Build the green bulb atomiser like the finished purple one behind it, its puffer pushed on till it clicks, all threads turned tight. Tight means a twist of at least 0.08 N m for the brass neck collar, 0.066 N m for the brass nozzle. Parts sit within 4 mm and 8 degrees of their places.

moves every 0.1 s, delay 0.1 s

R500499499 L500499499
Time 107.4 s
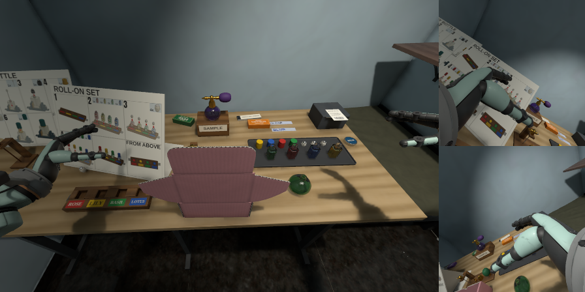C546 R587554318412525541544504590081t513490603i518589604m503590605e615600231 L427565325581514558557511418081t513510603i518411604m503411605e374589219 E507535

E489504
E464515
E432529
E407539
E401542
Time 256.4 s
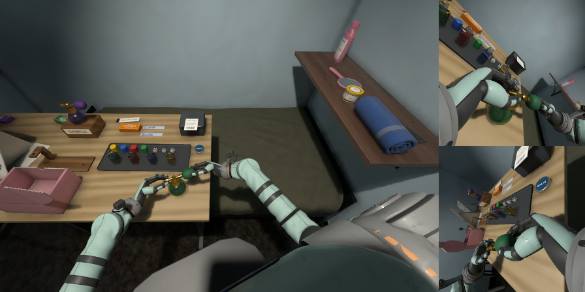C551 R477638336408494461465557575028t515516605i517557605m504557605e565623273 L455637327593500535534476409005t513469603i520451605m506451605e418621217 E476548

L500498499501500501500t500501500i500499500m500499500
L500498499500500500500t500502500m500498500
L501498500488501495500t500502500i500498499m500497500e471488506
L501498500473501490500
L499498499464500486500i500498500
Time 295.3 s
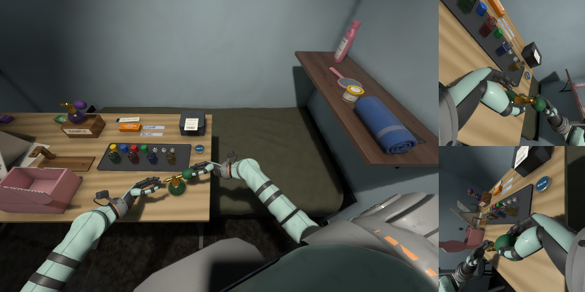C551 R477638336408495461465557575028t514516605i517557605m504557605e566623273 L448637323593500536529443423041t512488604i520434605m505434605e401612218 E476548

L500498500500500500500
hold
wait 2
Lt500501501i500498501m500503499
Lt500507502i498491502m499514492
Lt500516501i495483500m499524478
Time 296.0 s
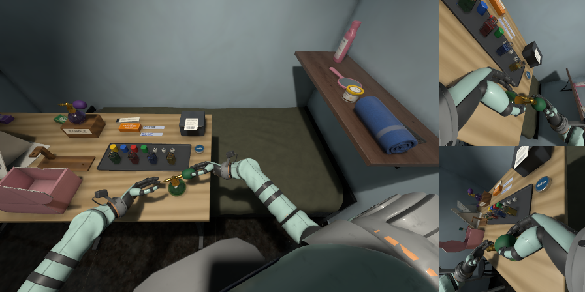C551 R477638336408495461465557575028t514516605i517557605m504557605e566623273 L447637323594500535529443423042t512488604i520433606m505436605e400612218 E476548

Lt500520499i495481498m500525466
Lt501516497i495486497m502516469
Lt500509498
Lm500502492
Lt500501500m500500495
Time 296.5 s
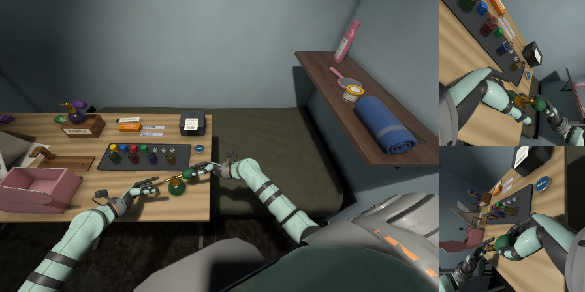C551 R477638336408495461465557575028t514516605i517557605m504557605e566623273 L447637323594500535529443423060t513510603i513412604m505464567e400612218 E476548

hold
Rt501527492
L501499499499500500500t500498500i500505501m500500499
L502499499495500498500t500493501i500511496
L502499500490500497500t500490498i500516490
L502499500486500495500t500488493i500514487
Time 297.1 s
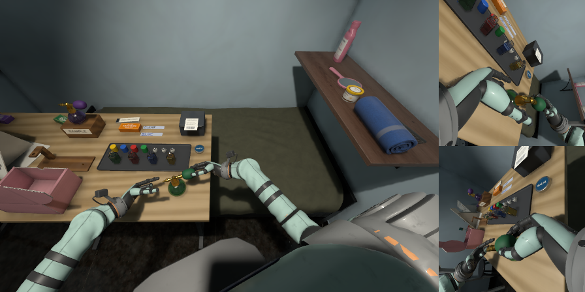C551 R477638336408494461465557575028t513516605i517557605m504558605e566623273 L448637323594500535528440425055t513508604i513417605m505463563e399611219 E476548

L503499500484500494500t500487487i500510490
L503499500482501494500t500490489i501510496
L503499501482501494500t500489492i501510499
R500498499e497500498 L503499501482500494500t500490497i500505500
L503499500482500494500t501490499i500505500
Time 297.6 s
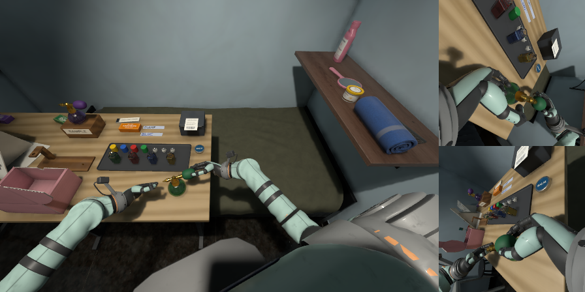C551 R477638336408494461465557575028t513516605i517557605m504558605e566623273 L449637324594501535520417448027t513490592i514437592m505463563e393605226 E476548

L503498500482501494500t500496500
R501499499500500499500 L503498500482501494500
L503499501482500494500
R500498499 L503499501483500494500t501498500
Rt503527492m500492498 L503499500483501494500t501499499i501503499m500500499
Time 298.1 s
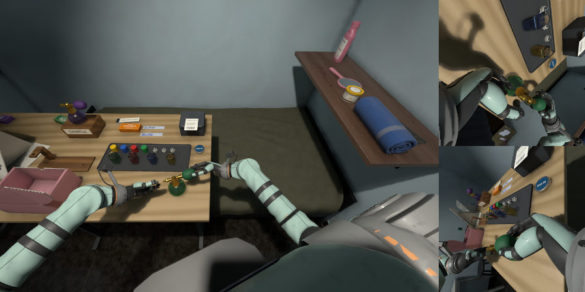C551 R477638336408495461466557575028t513516605i517557605m504558605e565623273 L450637325594501534509403479017t513482591i514442592m505464563e390599234 E476548

L503499500482501494500t500501500i500500499m500500499
R500498499501500500500 L504499501482501494500t500499499i500501499
L504498501483500494500t500498500i499499501m500500501
L505498501484500494500i500499501m500500501
L505499501485501495500
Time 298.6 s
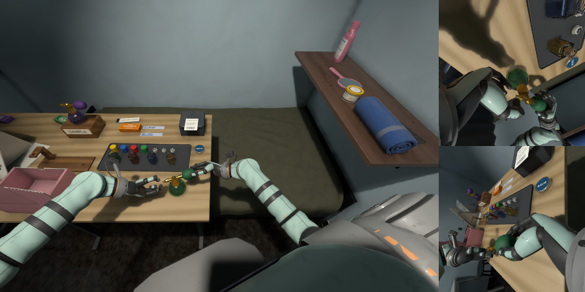C551 R477638336408496461466557575028t513517605i517557605m504558605e565623272 L452638325594501533497401513014t514480590i514443591m505464562e390595244 E476548

L506499501488501496500
L508498502492500497500
L508499502493500498500
L508498502494500498500
L508498501494500498500
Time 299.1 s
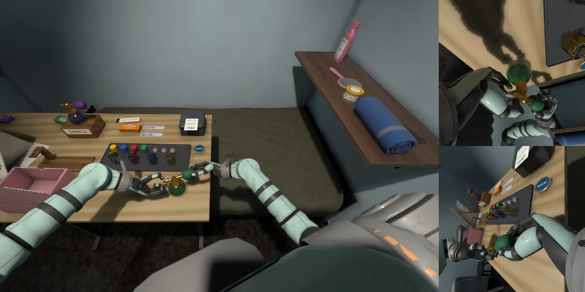C551 R477638336408496461466557575028t514517605i517557605m504558605e565623272 L456638326595501532490406534014t514479591i514442592m505464563e393593251 E476548

L507498501495500499500
L505499501497500499500
hold
hold
hold
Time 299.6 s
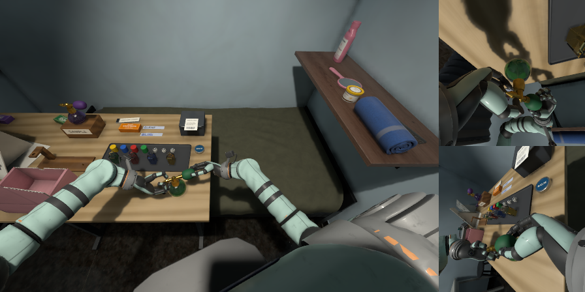C551 R477638336408496461466556575028t514517605i517557605m504558605e565623272 L458638327595501532487409540014t514479591i514442592m505464563e395593254 E476548

hold
hold
L499498499
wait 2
L501498498500499500500
L501498498500497500500
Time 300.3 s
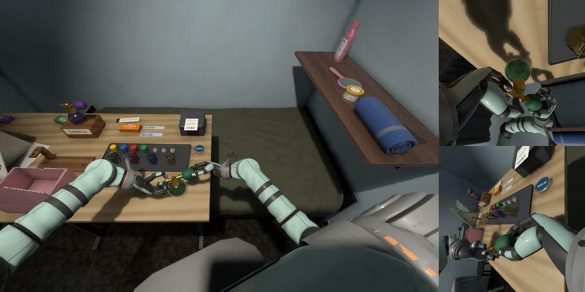C551 R477638336408496461466556575028t514517605i517557605m504558605e565623272 L458638327595501533487409540014t514479591i514442592m505464563e395592254 E476548

L500498498
Rt504527492
hold
hold
hold
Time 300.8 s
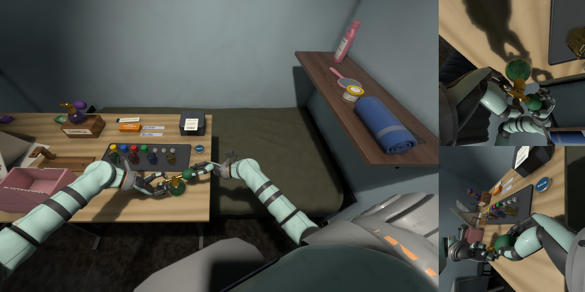C551 R477638336408496461466556575028t515517605i517557605m504557605e565623272 L458637327594501535486409540014t514479591i514442592m505464563e394593252 E476548

hold
Lt501496500i501505500
hold
Li500505500
Lt500497500i500505500
Li500505500
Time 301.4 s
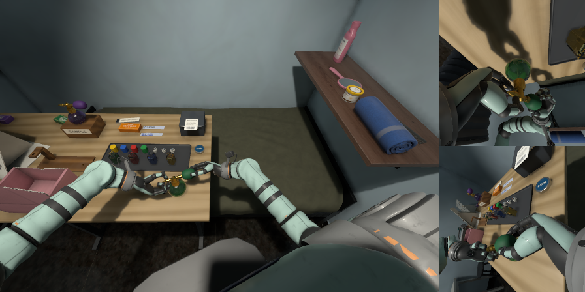C551 R477638336408496461466556575028t515517605i517557605m504557605e565623272 L458637327594501535486409540008t515476591i515447592m505464563e394593252 E476548

Lt500498500i501505500
Lt500503500i501505500
Lt500502500i500502500
Lt500493496i501507495m500500499
Lt502483492i503514490m500500497
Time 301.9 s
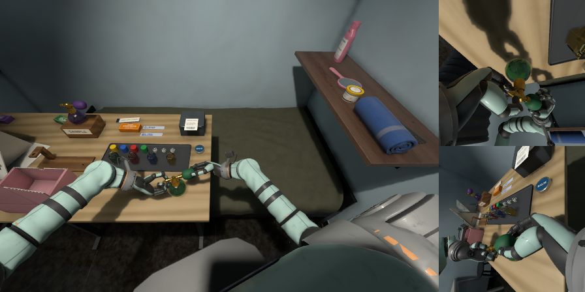C551 R477638336408496461466556575028t515517605i517557605m504557605e565623272 L458637327594501535486409540006t515476591i516452592m505464563e394593252 E476548

Rt501527492m500492497 Lt502478488i504518486
Lm500500497
L500499499502500501500t503479488i505519486m500500497
L500498499505500502500
L501498499508500503500i505520485m500500497
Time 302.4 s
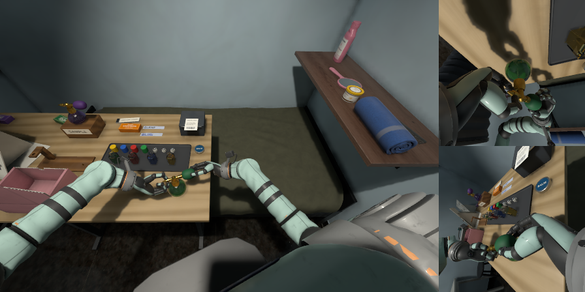C551 R477638336408496461466556575028t514517605i517557605m504557605e565623272 L458638327594502535487409539003t515473590i516453592m505463559e394593252 E476548

L501499499509500503500
L500499499509500503500
L501498499508500503500t502479487m500500498
L501498499508500503500
L501498499509500503500
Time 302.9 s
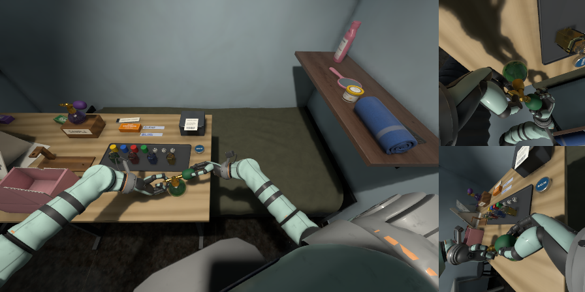C551 R477638336408496461466556575028t514517605i517557605m503557605e565623272 L458638327594502535493403525002t516473591i515453592m505463556e393594249 E476548

L501499499509500503500m500499498e500507492
L501499499509500503500
L501499499509500503500
L500498499508499503500
L501498499508499503500
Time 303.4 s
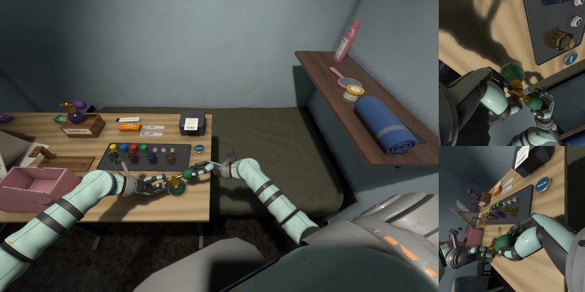C551 R477637336408496461466556575028t514517605i517557605m503557605e566623272 L458637327594502535499400508003t516473591i515453592m505462553e392596245 E476548

L501499499509500504500
L501499499507500503500
hold
hold
hold
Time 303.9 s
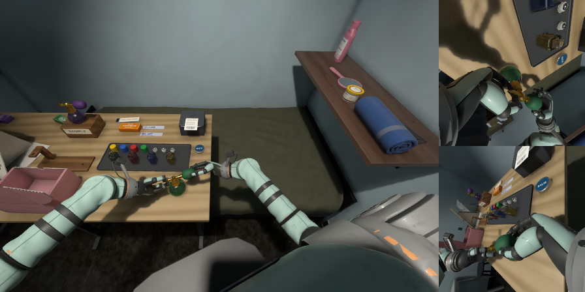C551 R477637336408496461466556575028t514517605i517557605m503557605e565623272 L458637327593502536504400496003t516473591i515453592m505462553e392597242 E476548

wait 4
L502498499504500501500
L502498499508500503500
L501499499509500503500
L501499500509500503500
L501498500509500504500
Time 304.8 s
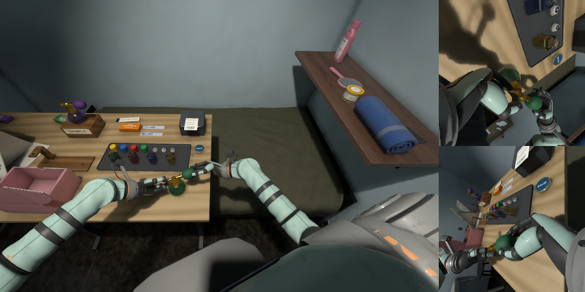C551 R477637336408496461465556575028t513517605i517557605m503557605e566623272 L458638327593502536507401487003t516473591i515453592m505462553e392599240 E476548

L501498499509500504500
L501499499509500503500
L501499500508500503500
L501498500505500502500
hold
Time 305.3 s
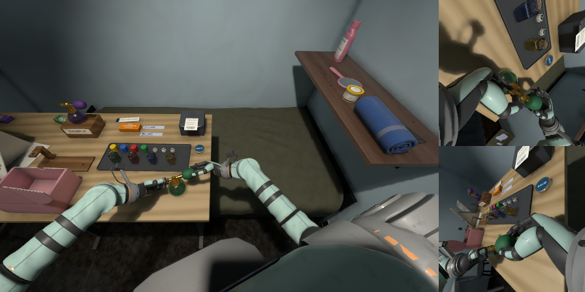C551 R477637336408496461465556575028t513517605i517557605m503558605e565623272 L458638327593502536513405472003t516473591i515453592m505462553e393601237 E476548

hold
L501499499504500501500
L501499499507500502500
L501499500509500503500
Rt505527492m501491497 L501498500509500504500t500479487i505520484
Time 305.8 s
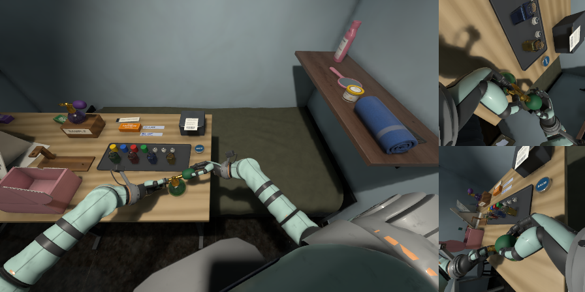C551 R477637336408496461465556575028t513517605i517557605m503558605e565623272 L458638327593502536515407466003t516473591i515453592m505462553e393602235 E476548

L501498500509500503500
L501499500508500503500
L501499499505500502500
hold
L501498500501500500500
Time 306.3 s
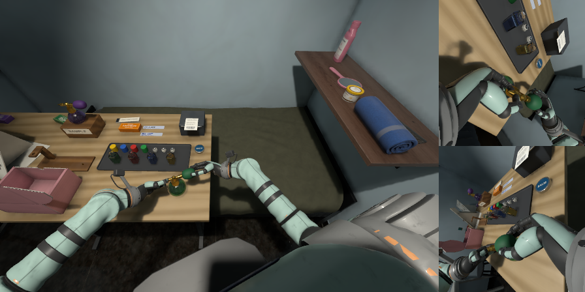C551 R477637336408496461466556575028t513516605i517557605m504558605e565623272 L458638327593502536520414453003t517473591i515453592m505462553e394604232 E476548

R500499499
hold
L501499499501500500500
L501499499504500501500
L501499499507500503500
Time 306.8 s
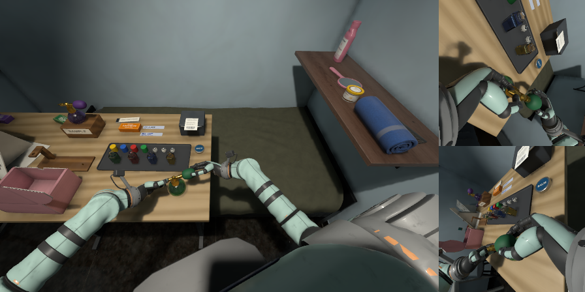C551 R477637336408496461466556575028t514516605i517557605m504557605e565623272 L458638327593501536520414453003t517473591i515453592m505462553e395604232 E476548

L501499500509500504500
L501498500509500503500
L501498499509500503500
L501498499509500503500
hold
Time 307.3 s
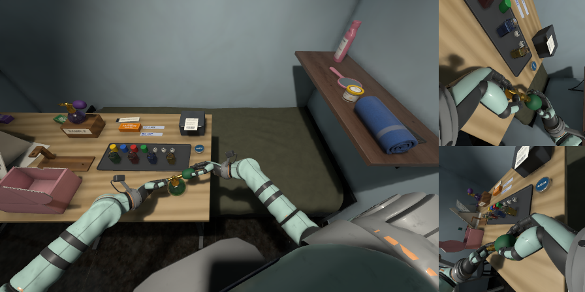C551 R477637336408496461466556575028t514516605i517557605m504557605e565623272 L458638327593501536524423441003t516473591i515453592m505462553e396607229 E476548

L501499499502500501500
hold
Lt499480486i505520483
Lt499484490i504516488
Lt499494498i501506497
Lt500501500i500499500
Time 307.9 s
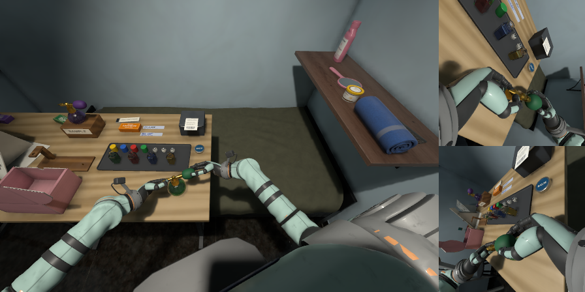C551 R477637336408496461466556575028t514516605i517557605m504557605e565623272 L458638327593502537526427437003t516473591i515453592m505462553e397607228 E476548

L501498499t500502500
Lt500502500i500498500
Lt500503500i500498500
Lt499505500i499493500m500500501
Lt499504500i499492499m500501505
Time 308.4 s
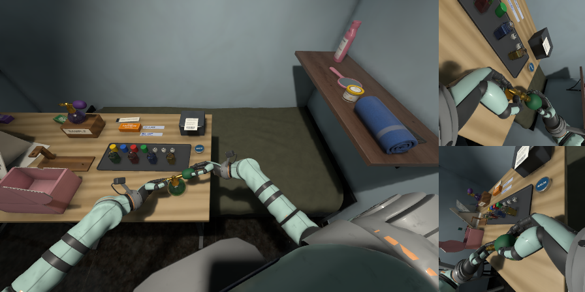C551 R477637336408496461466556575028t515516605i517557605m504557605e565623272 L458638327593501536526427437007t516476591i515450592m505462553e397607228 E476548

Lt498501500i499495499m500500505
Lt499499500m500500505
Lm500500505
hold
hold
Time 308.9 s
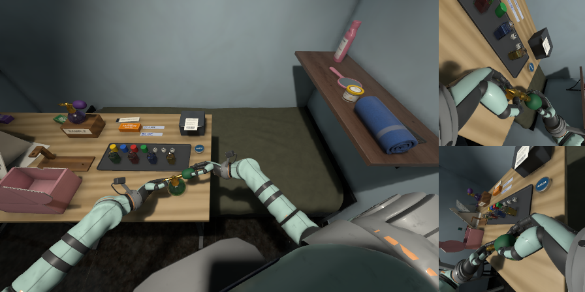C551 R477637336408496461466556575028t515516605i517557605m504557605e565623272 L458638327593501536526427437012t515477591i514444592m505463560e397607228 E476548

R500498499500500499500 L501499499494500497500m500500502
L501499499487500495500m500500501
R500499499499500500500 L500498500480501493500
L500498500475501491500
R500499499499500499500 L500498500473501490500
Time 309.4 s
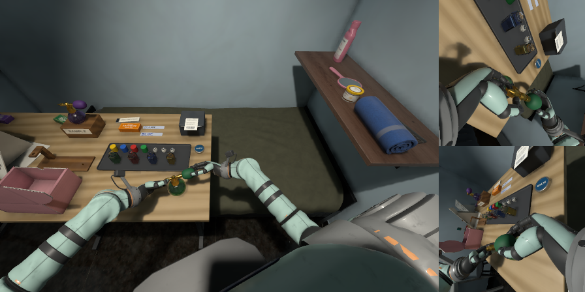C551 R477637336408496461466557575028t515516605i517557605m504557605e566623273 L458638327593501536518412456011t515477591i514444592m505463562e395605232 E476548

R500498499 L500498500473501490500
R500498499499500499500 L500497500473501490500
Rt501527492m500492497 L500498499472501491500
L500498500472501491500
R500499499499500500500 L500498500473501490500
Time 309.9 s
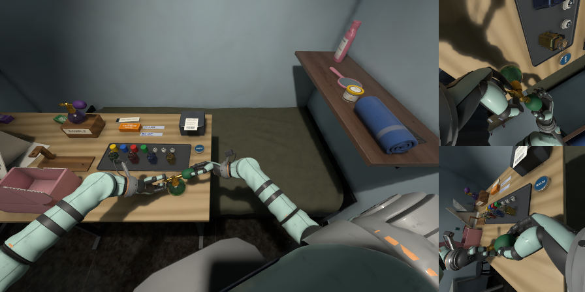C551 R477637336408497461467559574028t515516605i517557605m504557605e566623273 L458638327594502534500400507011t515477591i514444592m505463562e392596244 E476548

L500498500475501491500
L500497500478501492500
L500498499483501494500
R500498499500500499500 L501499499489501496500
L500498499495501498500
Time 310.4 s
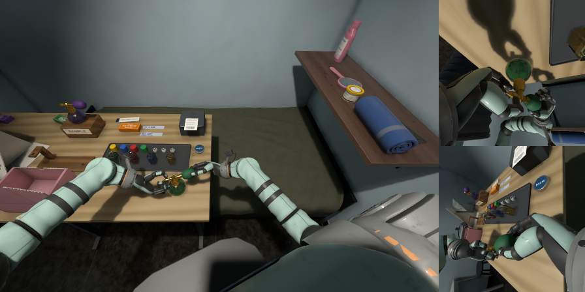C551 R477637336408497462468560573028t515516605i517557605m504557605e566623273 L458637328595502532486412546011t515477591i514444592m505463562e396592255 E476548

hold
R500499499
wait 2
L500499499500499500500
L500499498501499500500
L500498498501499500500
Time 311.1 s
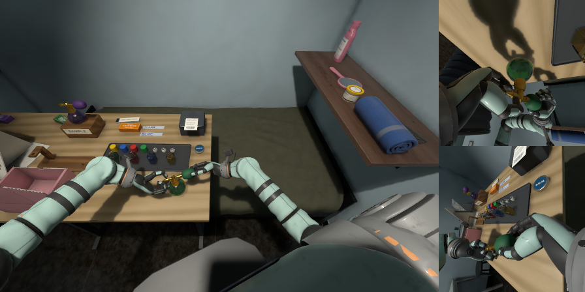C551 R477637336408498461468560573028t515516605i517557605m504557605e566622273 L458637328595501532485414548011t515477591i514444592m505463562e396591256 E476548

L500498499
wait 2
Lt500498500i500503500
Lt500495500i501505500
hold
Li501505500
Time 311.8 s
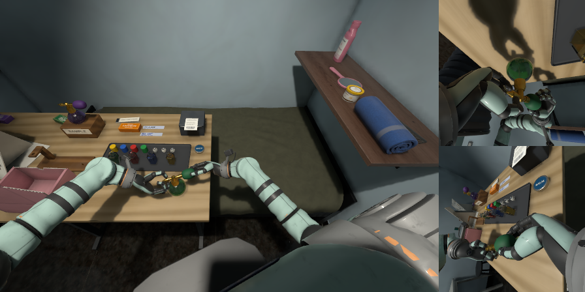C551 R477637336408498461468560573028t515516605i517557605m504557605e566622273 L458637327594501533485413547009t515476591i515446592m505463562e396592255 E476548

Lt499503499i500505500
Li500505500
Lt500503499i501505500
Lt501497499i501503498
Lt501490496i502508494m500500498
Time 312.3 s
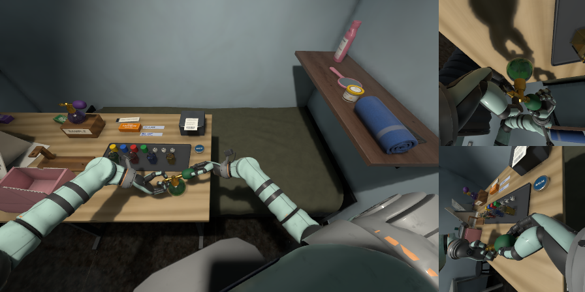C551 R477638336408498461468560573028t515516605i517557605m504557605e566622273 L458637327594501533485413547006t514477590i515452592m505463562e396592255 E476548

Rt500527492 Lt501489496i501508494m500500497
Lt500492497
L500499499504500502500t501491497i502510495m500500497
L500498499507500503500
L500498499508500503500t501491496m500500497
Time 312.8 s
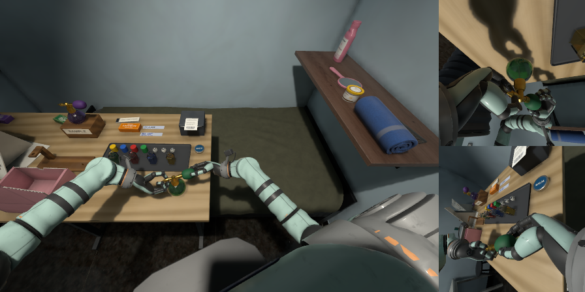C551 R477637336408498461468560573028t514516605i517557605m504557605e566622273 L458637327594502533486412545003t514474590i515453591m505463559e396592255 E476548

L500498499509500503500
L500498499509500503500
L500499499509500503500i502510494m500500498
L501499499509500503500
L501499499509500503500
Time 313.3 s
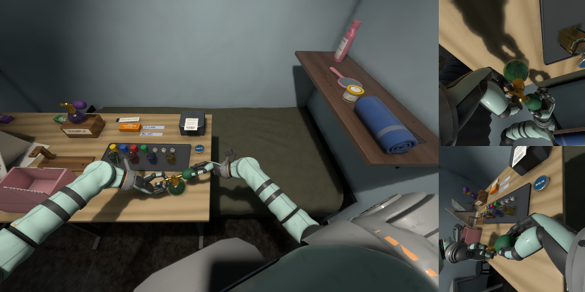C551 R477637336408498461468560573028t513516605i517557605m504557605e566622273 L458637327594502533491405530003t515474590i516453592m506463556e394593251 E476548

L500499499508500503500m500500498
Rt503527492 L500499499508500503500
L500499499509500503500
L500499499509500503500
L500499499509500503500t499489495i501512492m500499499
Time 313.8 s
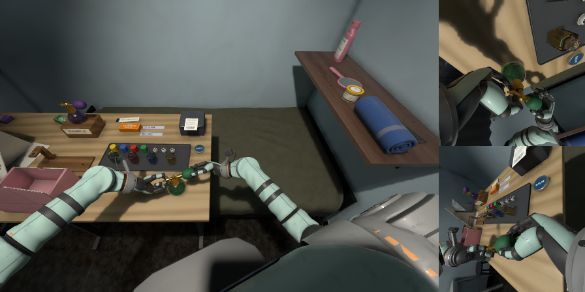C551 R477637336408498461468560573028t513516605i517557605m504557605e566622273 L458637327594502533497401515003t516474590i517453592m506463553e392594248 E476548

L500499499508499502500t499487494i502514491
L500498499505500501500t499485492i502515489
Lt500483490i503517487
L501499499501500500500t500481489i504519485
L501499499t501480488i505519484
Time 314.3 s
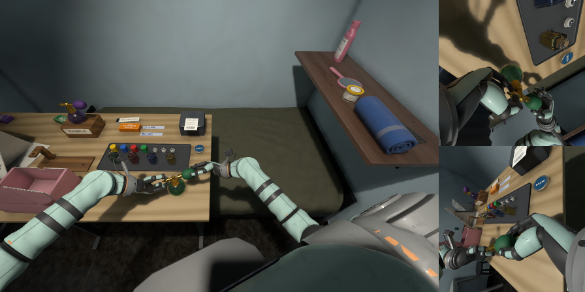C551 R477637336408497461468560573028t513516605i517556605m504557605e566622273 L458637327594502533500400504004t516474590i516453592m506462553e392595245 E476548

Li505519484
hold
L501499499504500501500
L501499499507500503500
L501499499508500504500
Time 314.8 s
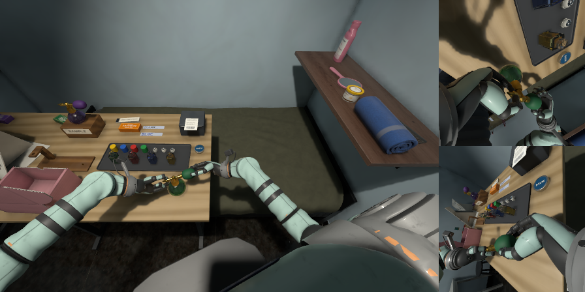C551 R477637336408497461468560573028t513516605i517557605m504557605e566622273 L458637327594501533501400500004t516474590i515453592m506462552e392596245 E476548

Rt504527492 L501499499509499503500e503507492
L501499499509499503500
L501499499509500503500
L500499500509500503500
L500499500509500503500
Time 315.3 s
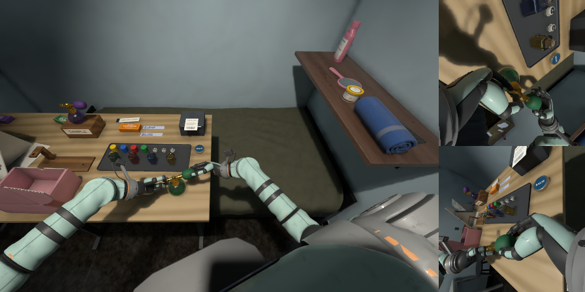C551 R477638336408497461468560573028t513516605i517557605m504557605e566622274 L458638327594502534507402484003t518474590i515453592m506462552e392599241 E476548

hold
Lt497480488
hold
hold
L501499499504500502500
L501499499508500503500
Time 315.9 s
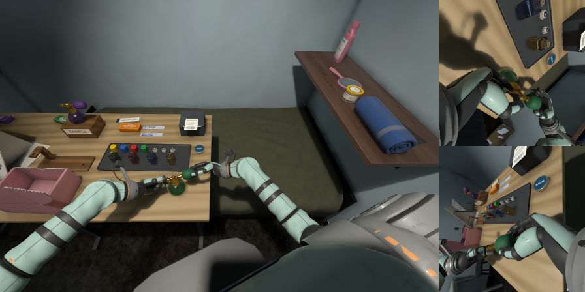C551 R477638336408498461468560573028t513516605i517557605m504557605e566622274 L458638328594501534510403477003t518473590i515453592m506462552e393600239 E476548

L501499500509500503500
L500499500509500503500
L500499500509500503500
L501499500509500503500
hold
